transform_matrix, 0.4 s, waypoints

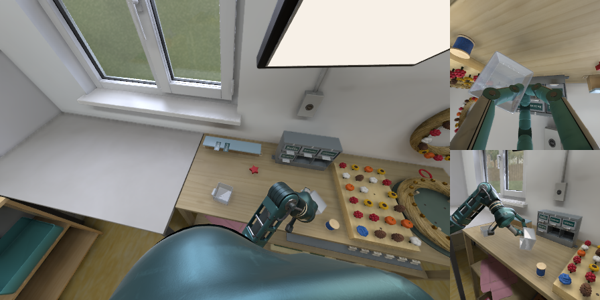R 229 -399 120, 36 -63 -69, 93 22 29, 0, tips 0 -10 152, 6 3 152, -6 3 151. Base. Camera 101 -26 732, 59 -21 -78, -33 -94 0
matrix: 0.025 0.932 0.361 0.229 0.747 0.223 -0.627 -0.399 -0.665 0.286 -0.690 0.120; gripper: 0.000; thumb: 0.000 -0.010 0.152; index: 0.006 0.003 0.152; middle: -0.006 0.003 0.151
base: 0.000 0.000 0.000

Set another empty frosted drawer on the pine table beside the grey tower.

matrix: 0.564 0.748 0.350 0.247 0.518 0.010 -0.855 -0.404 -0.643 0.664 -0.382 0.125; gripper: 0.013; thumb: 0.000 0.009 0.140; index: -0.016 -0.010 0.135; middle: 0.015 -0.009 0.135
